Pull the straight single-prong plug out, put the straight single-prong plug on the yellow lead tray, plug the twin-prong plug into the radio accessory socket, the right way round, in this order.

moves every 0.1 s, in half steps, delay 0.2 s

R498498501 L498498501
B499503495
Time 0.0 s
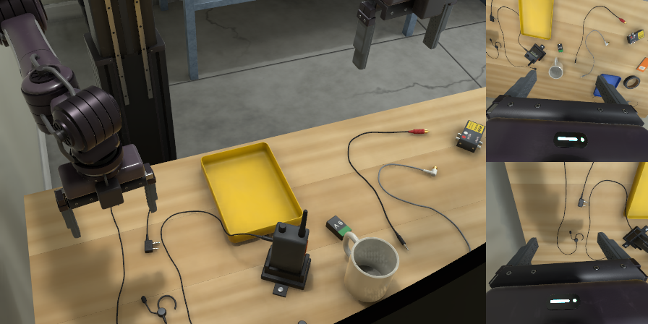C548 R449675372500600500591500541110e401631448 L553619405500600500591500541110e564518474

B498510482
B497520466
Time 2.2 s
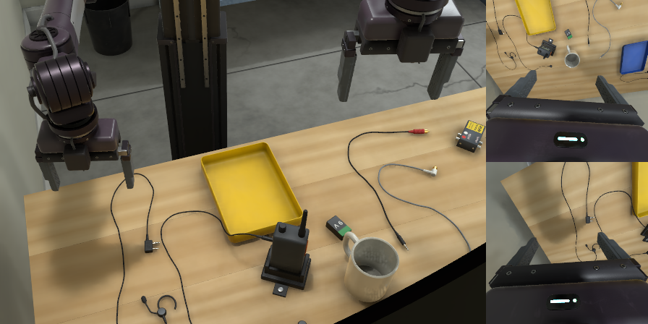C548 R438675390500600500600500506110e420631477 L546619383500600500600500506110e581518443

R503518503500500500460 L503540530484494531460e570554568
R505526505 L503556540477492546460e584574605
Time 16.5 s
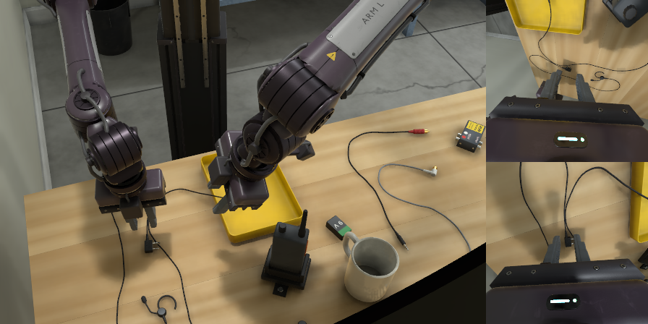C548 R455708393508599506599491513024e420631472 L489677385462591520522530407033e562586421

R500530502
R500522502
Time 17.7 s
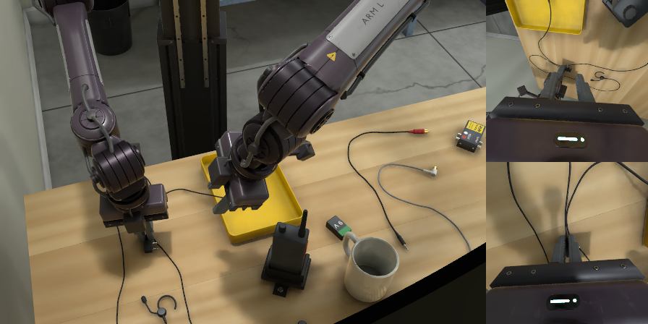C548 R455717393508599506599491513004e419631468 L489677384463591520522530407033e562586421

R500496502 L498498501
R500476502 L495494495499500504500
R500454502 L491488487500502508500
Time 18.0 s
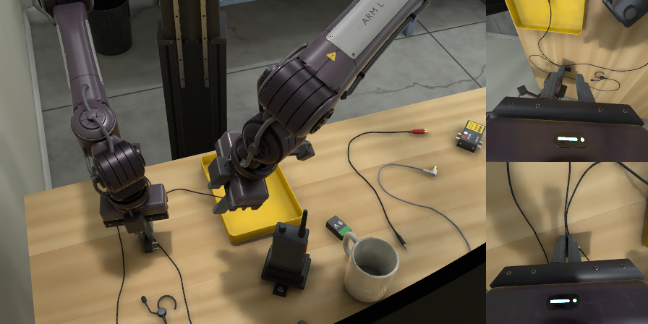C548 R455717393508599506599491513004e419631468 L488677384463591520522530407033e561586421

R502438500494498501500 L491486486500502508500
R505436497488496499500 L491488487499502506500
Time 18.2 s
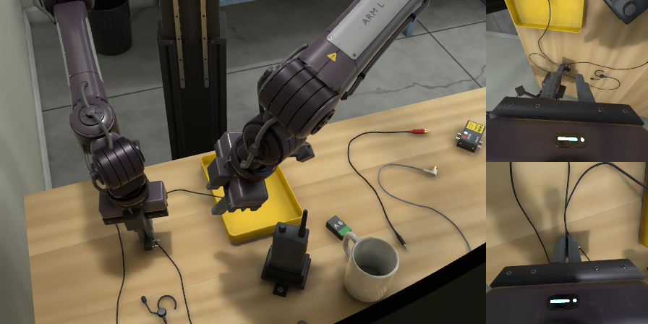C548 R455712393508599506599491513004e419631470 L488676383460589520521530407033e561585420

R510458492471492499500 L495494495499502504500
R517484488457488500500
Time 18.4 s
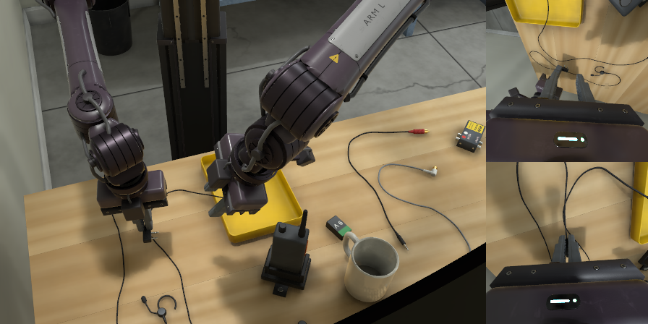C548 R455706392508600503599492514004e419631472 L487675381458589520520531407033e561585420

R524496487449484498500
R528494486448482496500 L498498501
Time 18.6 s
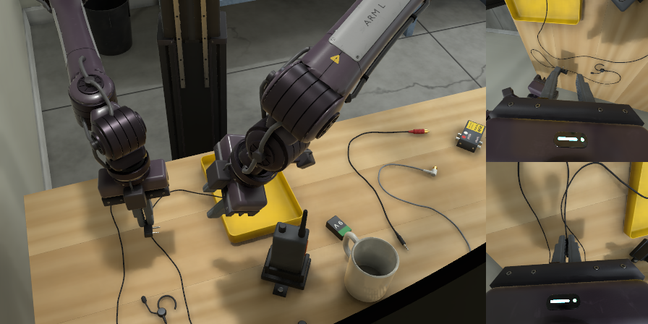C548 R458703391508599486598495520004e409631476 L487674381457588521518531407033e560585420

R532492487450482496500
R536488488449482498500
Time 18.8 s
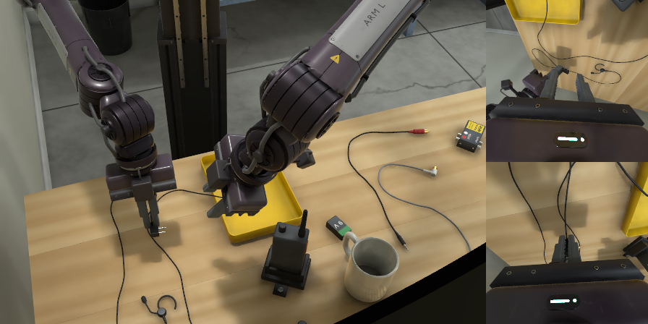C548 R461702389511594468596498527004e399629475 L486674381457588521518531407033e560585420

R542484490449482498500 L501500502
R548480489449482500500
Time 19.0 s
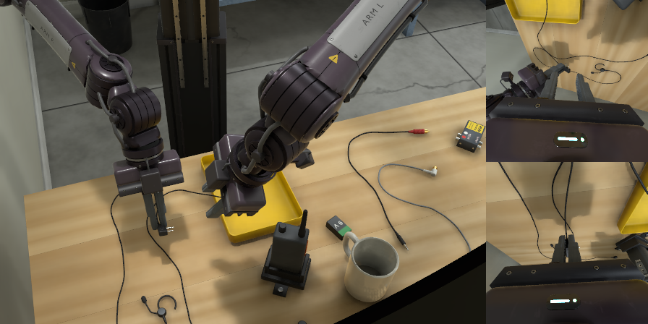C548 R465701388515587452594503534004e392627472 L486674381457588521519531407033e560585420

R552474490448482502500
R553468492448484504500
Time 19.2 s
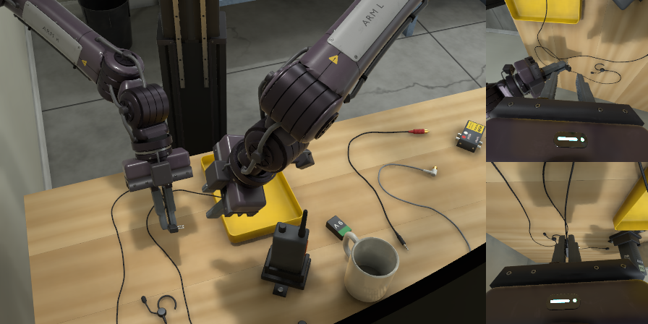C548 R470699386519576438592509539004e391627469 L486674381457588521519531407033e560585420

R544470496450490504500
R533474498452494505500
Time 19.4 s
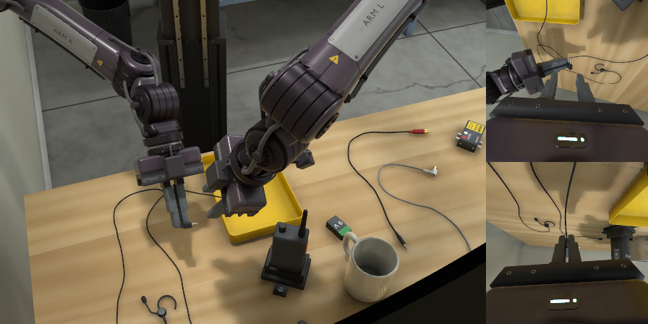C548 R476696385523563425589518542004e394628467 L486674381457588521519531407033e560585420

R522480501462496503500
R514486501475496502500
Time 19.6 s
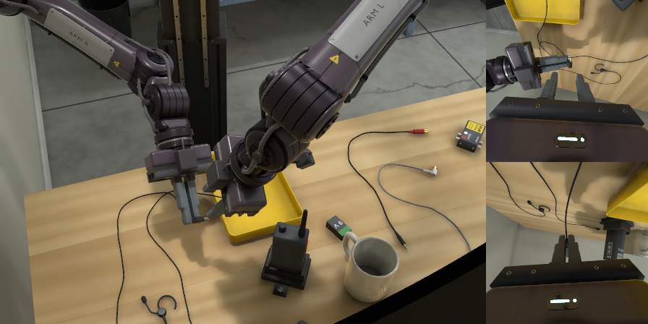C548 R479694385523552418588525541004e396628467 L486674381457588521519531407033e560585420

R506492501487498501500
hold
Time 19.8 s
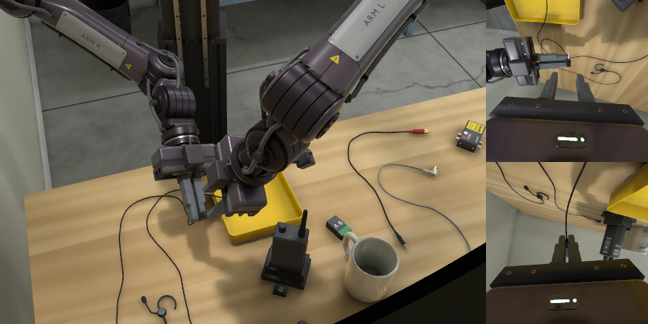C548 R481692385525540412586532539004e401630468 L487674381457588521519531407033e560585420

hold
hold
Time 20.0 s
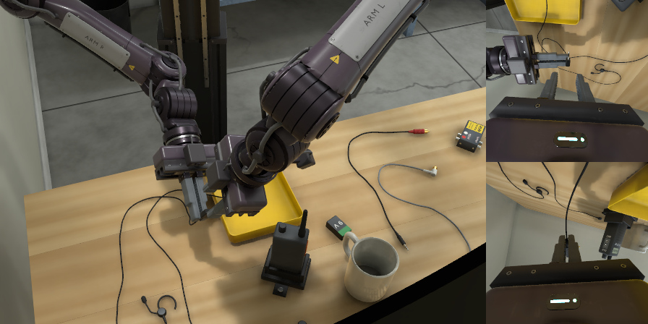C548 R481691385524538411586533538004e402630468 L487674381457588521519531407033e560585420

hold
L496516507500500500491
L493534513498502501500
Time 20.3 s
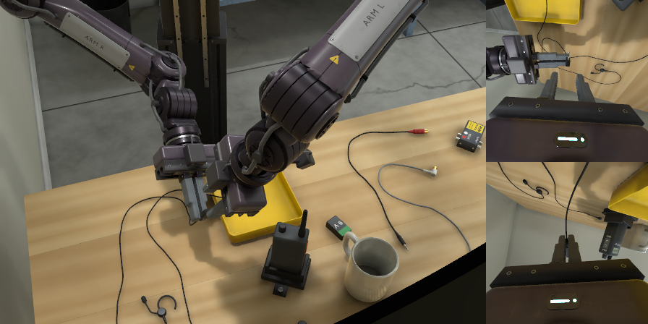C548 R481691385524538411586533538004e402630468 L486674381457588521519531407033e560585420

L490540514e486512499
L489534512
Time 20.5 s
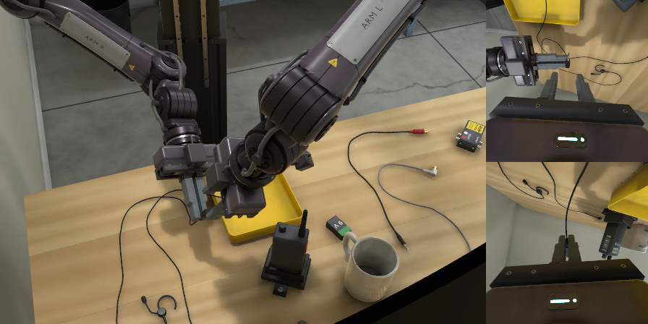C548 R481691385524539411586533538004e402630468 L486678382457588520518530406033e559587420

L487526509
L488522507
